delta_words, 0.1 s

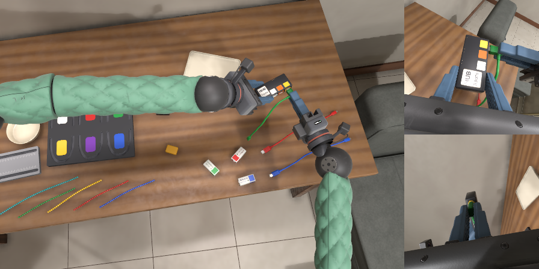R 246 825 401, -39 4 92, 11 99 0, 9. L 164 827 418, 73 60 33, 44 -6 -89, 43. Camera 1107, -1 94 33, 100 1 0

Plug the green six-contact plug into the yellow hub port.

R left 4 away 8 tipaway 0 close 9 L right 4 near 9 tipnear 1 cw 3 tipright 1 close 10
